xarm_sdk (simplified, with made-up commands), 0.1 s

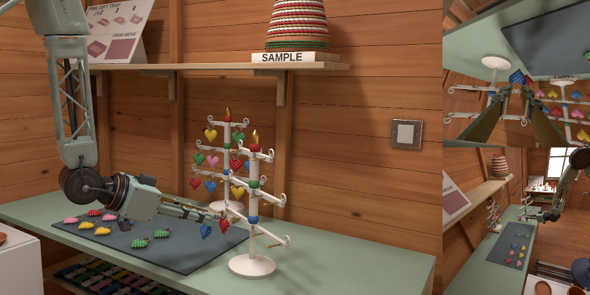R 903 -86 139, 84 -36 -39, 42 91 6, 26. Base. Camera 81 -736 510, 80 57 -17, 58 -81 1
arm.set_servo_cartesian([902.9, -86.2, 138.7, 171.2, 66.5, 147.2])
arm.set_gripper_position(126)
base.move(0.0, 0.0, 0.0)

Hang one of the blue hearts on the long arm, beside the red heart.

arm.set_servo_cartesian([909.0, -108.8, 130.7, 175.5, 74.9, 148.3])
arm.set_gripper_position(55)
